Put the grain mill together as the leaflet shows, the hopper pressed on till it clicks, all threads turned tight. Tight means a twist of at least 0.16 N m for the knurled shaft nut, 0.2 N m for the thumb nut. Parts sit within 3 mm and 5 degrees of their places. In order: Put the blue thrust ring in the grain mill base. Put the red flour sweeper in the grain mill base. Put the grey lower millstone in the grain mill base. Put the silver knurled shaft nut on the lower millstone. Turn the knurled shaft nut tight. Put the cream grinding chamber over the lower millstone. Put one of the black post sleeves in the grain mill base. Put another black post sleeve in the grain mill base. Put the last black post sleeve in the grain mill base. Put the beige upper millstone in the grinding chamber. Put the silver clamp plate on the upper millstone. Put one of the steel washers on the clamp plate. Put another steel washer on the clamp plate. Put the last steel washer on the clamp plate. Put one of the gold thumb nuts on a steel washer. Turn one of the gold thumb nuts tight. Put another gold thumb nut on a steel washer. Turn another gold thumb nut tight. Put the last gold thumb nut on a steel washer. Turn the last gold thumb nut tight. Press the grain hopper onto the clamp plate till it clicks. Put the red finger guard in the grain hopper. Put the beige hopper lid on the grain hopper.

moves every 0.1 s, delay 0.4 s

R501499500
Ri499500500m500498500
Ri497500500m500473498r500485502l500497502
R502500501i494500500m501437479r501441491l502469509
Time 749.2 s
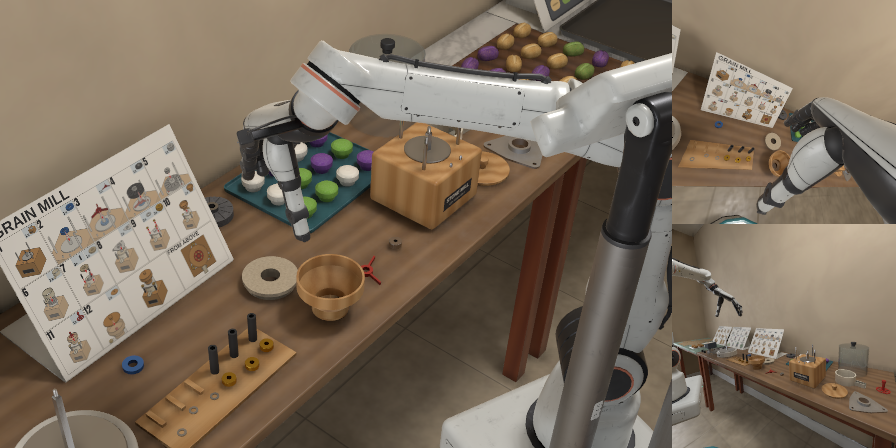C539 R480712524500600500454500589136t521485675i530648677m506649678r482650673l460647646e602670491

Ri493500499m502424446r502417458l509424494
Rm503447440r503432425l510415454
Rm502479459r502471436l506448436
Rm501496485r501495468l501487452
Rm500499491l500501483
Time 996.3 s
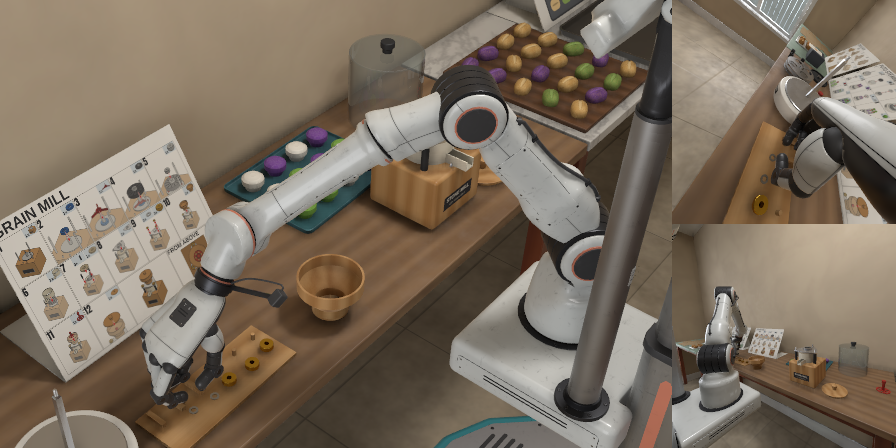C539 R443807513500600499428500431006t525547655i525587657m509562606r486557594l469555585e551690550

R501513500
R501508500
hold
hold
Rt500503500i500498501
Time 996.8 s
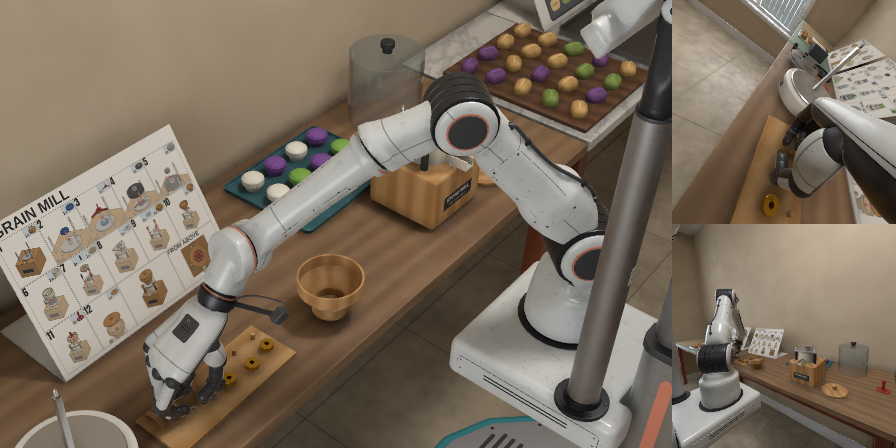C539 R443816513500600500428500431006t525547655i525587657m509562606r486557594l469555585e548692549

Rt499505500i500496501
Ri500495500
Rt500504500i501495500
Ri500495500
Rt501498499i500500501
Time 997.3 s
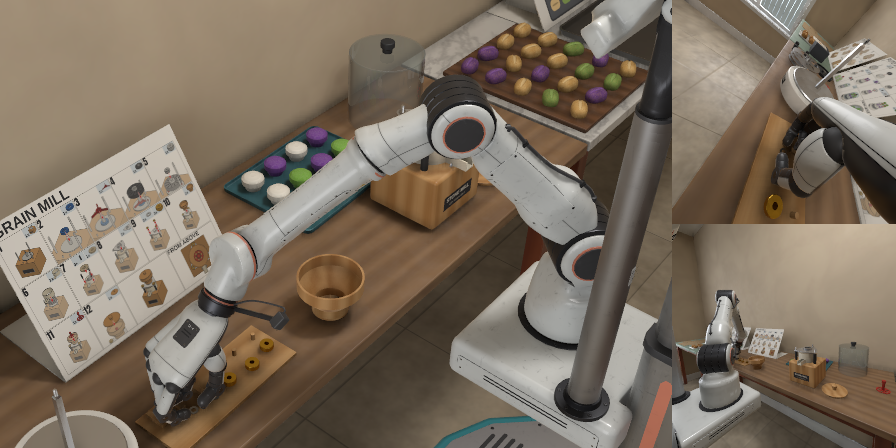C539 R443818512499600500428500431004t525548655i525586657m509562606r486557594l469555585e547693549

Rt501501498i500498499m500500499r500500499l501500499
Rt501504497i501497497m500499495r500500496l501501496
R502500501t500506498i501494497
R502496501m500500495r500500496l501501496
R502492500m500500495r500500496l501501497
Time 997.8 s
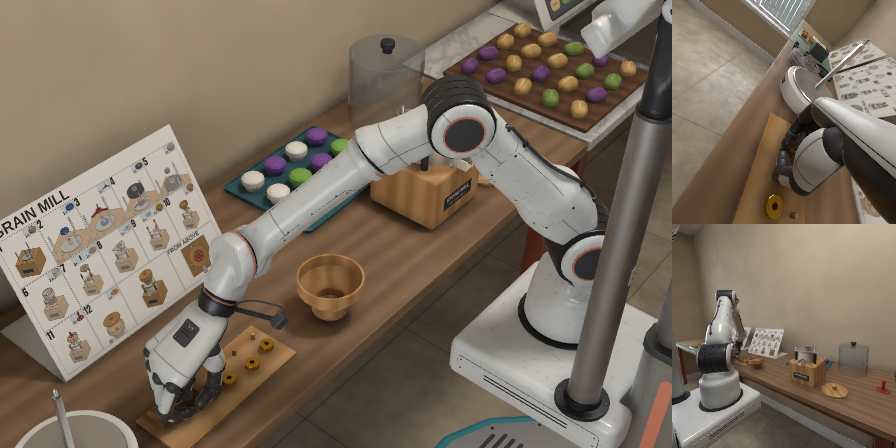C539 R443818512499600500428500431000t525551654i526581657m509562605r486557593l470555585e547693549

R501488500t501505498i501496498r500500496l501501497
R501485500t500503499i500498500m500500496r500501496l500500497
R501483500m500501496l500500497
R501482500i500497499r499502498
R501488500m500501500l500501500
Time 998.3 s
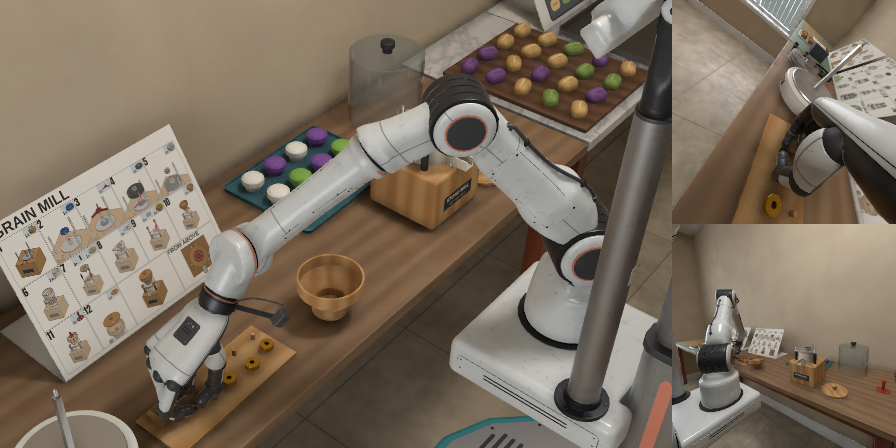C539 R443816512500600500428500431000t524551655i526581656m509562598r486557587l470557579e548692549

hold
hold
hold
R501485500
R501470501
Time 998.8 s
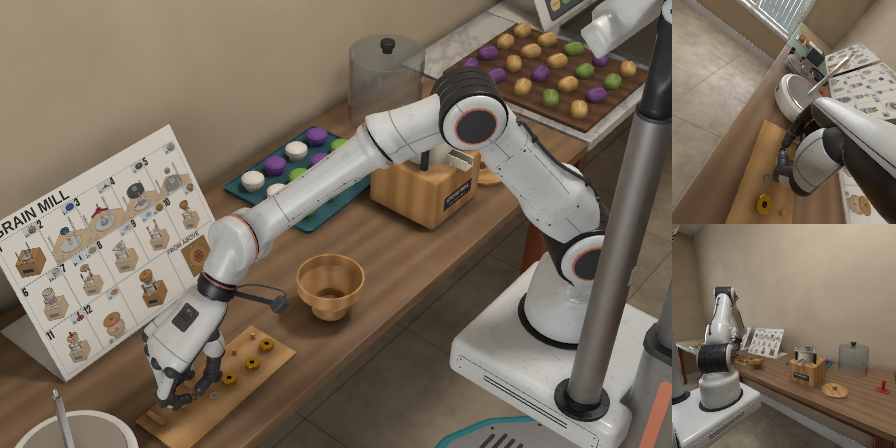C539 R443809512499600500428500431000t524551655i526581657m509563594r486559584l470558576e551690549

R503461503t501504498
R505462505
R508462509i501496498m500500499
R512463514t501505498i501495497m500500498r500501498l500500499
R517468520m500500497r500501497l500501497
R519474523t501506498i501494497m500501497r500501497
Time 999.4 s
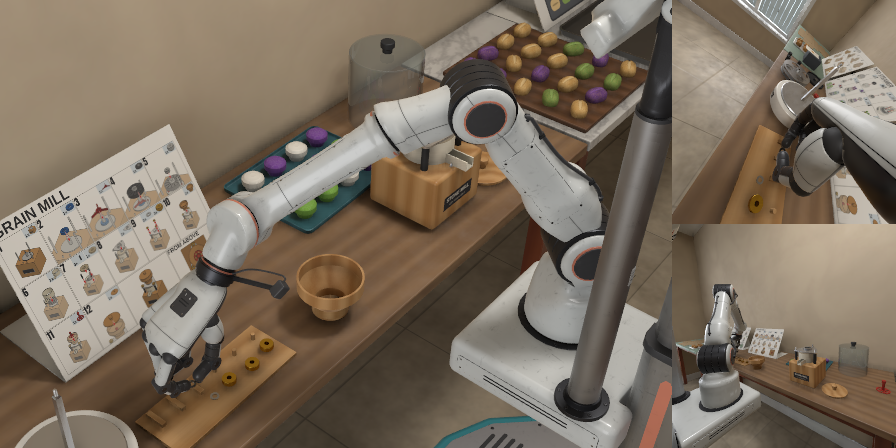C539 R443800513499600500427500431000t524551655i526581657m509563594r486559584l469558576e555686550

R522481527m500501497r500501497
R524485529500501499500l500500499
R525490531t500507497
R525492531i501494497
R526494532500500498500
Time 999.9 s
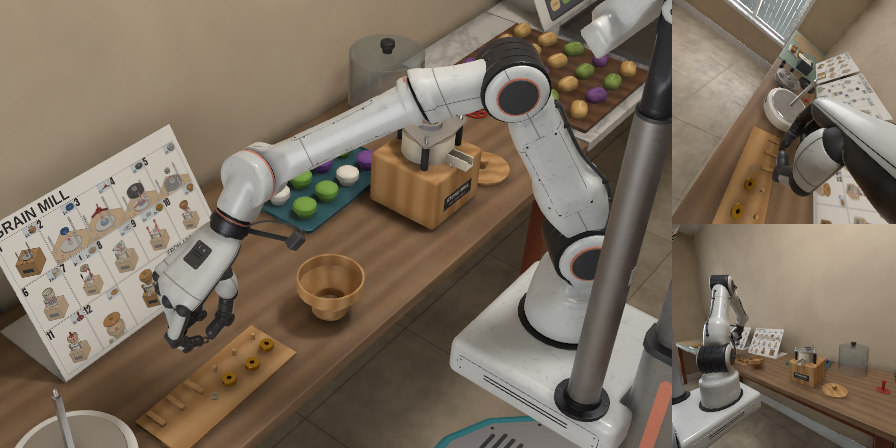C539 R451781523498600500427499431000t525551655i526581657m509564591r486560581l469559574e570678555

R526494531
R526494532
R525493531
R525493532
R525494531501501499500
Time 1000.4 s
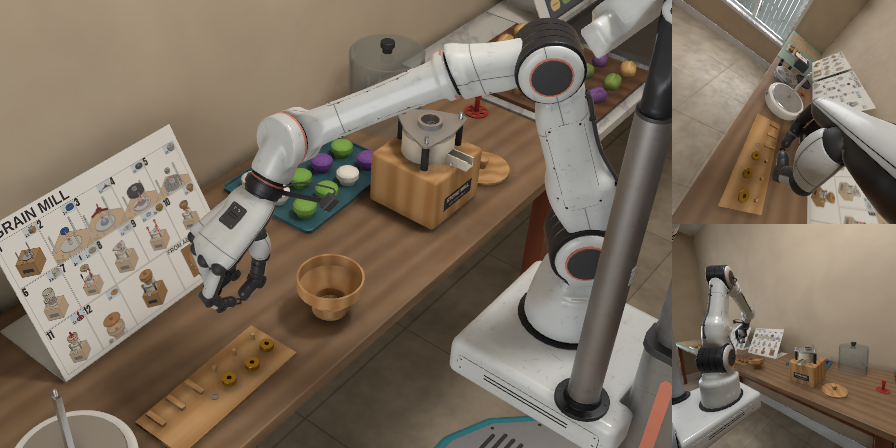C539 R464776539499600499426499432000t524551655i526581657m509564589r486560580l468559573e583673558

R526494532
R526494531
R525494532
R525494532
R525493532
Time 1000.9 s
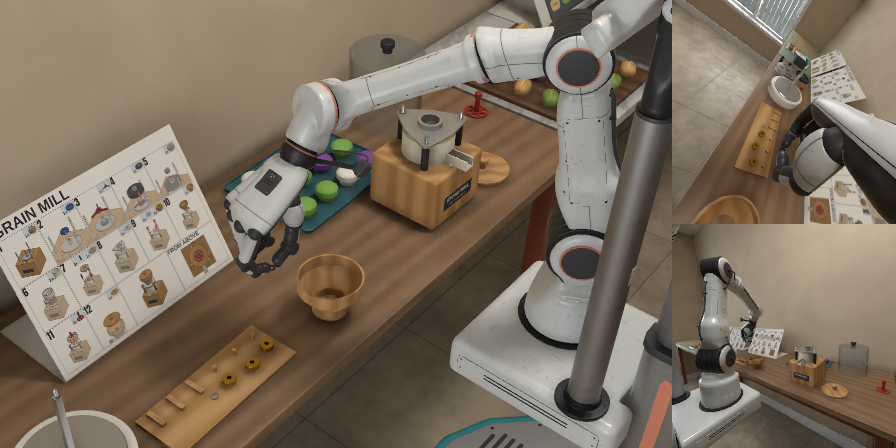C539 R477772556498600499426498433000t524551655i526581657m509564589r486560580l468559573e594671559

R525494531
R525494531501501498500
R526494532
R525493532
R525494532
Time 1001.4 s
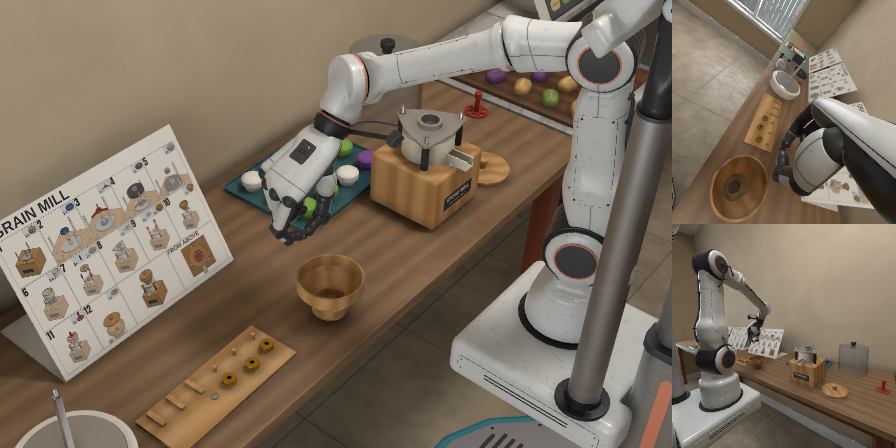C539 R490769573498600499426498433000t524551655i526581657m509564589r486560580l468559573e602670558

R525494531500500498500
R525494531
R524494531
R525494532
R525494532
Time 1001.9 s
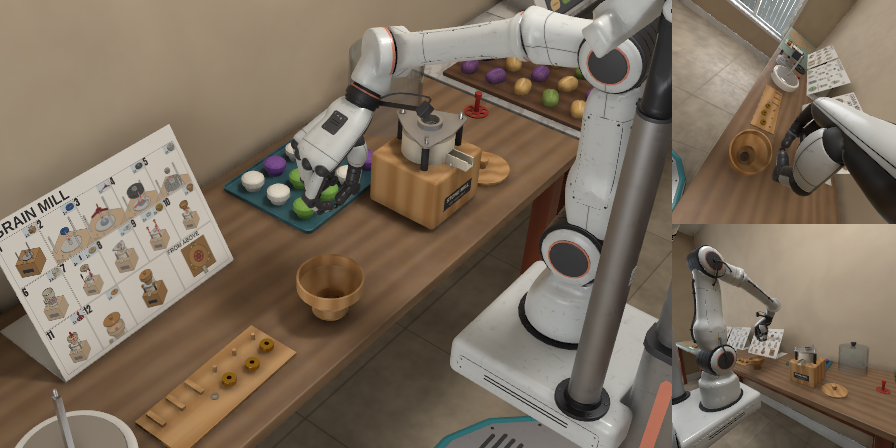C539 R504765590499600500425499434000t524551655i526581657m509564589r486560580l468559573e605670557

R525494532500501499500
R524494532
R525494532
R525494531501500498500
R525494532
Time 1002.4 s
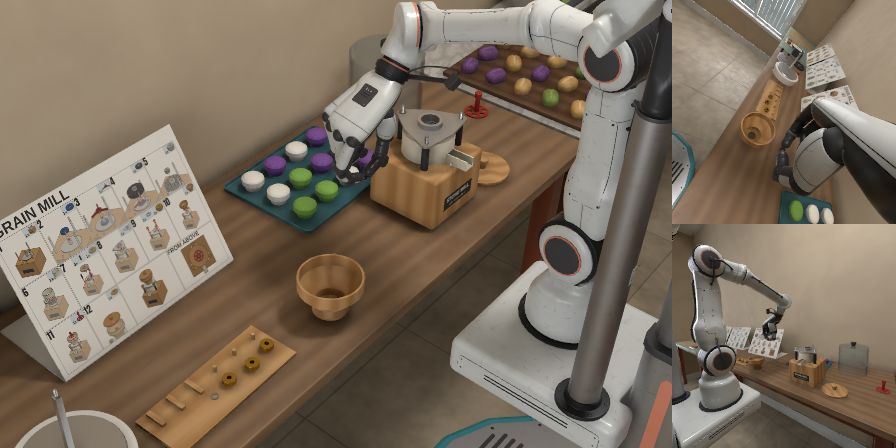C539 R517762606499600499425499434000t524551655i526581657m509564589r486561580l468559573e605670558

R525494531
R525494532
R525494532
R525495532500501498500
R523496530
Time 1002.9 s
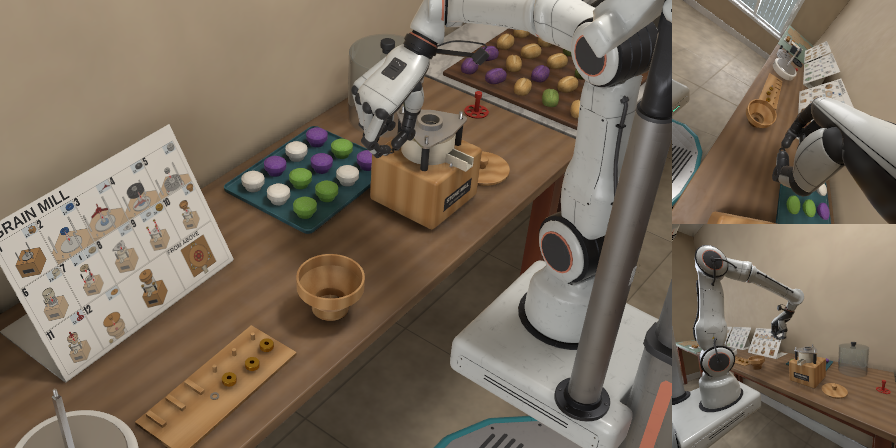C539 R529758622499600500424499435000t524551655i526581657m509564589r486560580l468559573e603670561

R520498526
R516504520
R512511515
R507517509t501507496i501494498r499501499
R503518504t501505497i500496499
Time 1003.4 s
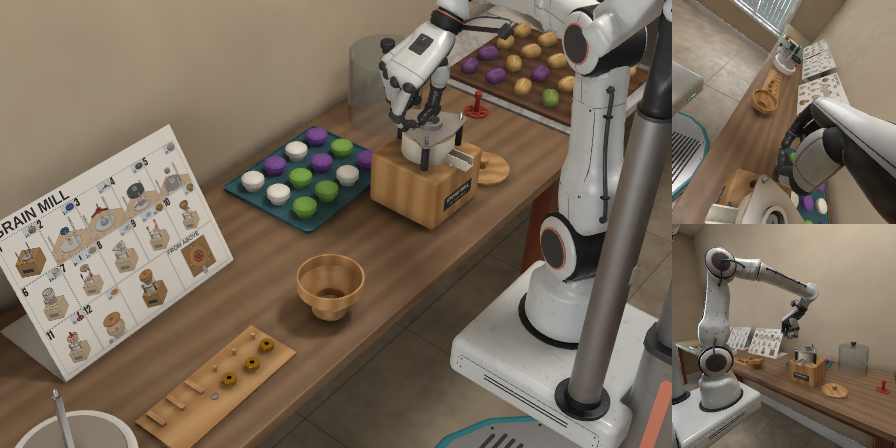C539 R542755638499600499423499436000t524551655i526581657m509564589r486560580l468559573e601671570

R501512500m500500501r500500501l501500500
Rt501503498i501496498m500499502r500499502l501499501
Rt501503499i501497498m500499503r500499503l501499502
Rm500499503l501499502
R501500500m500500503r500499502l501499502
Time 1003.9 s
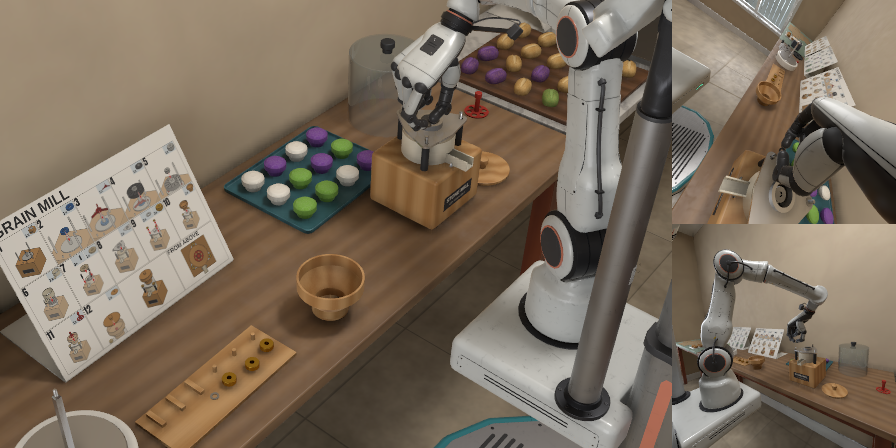C539 R548762645500600499423500436000t525552654i525582658m509564589r485561579l468559573e600672576

hold
hold
R500500499
hold
hold
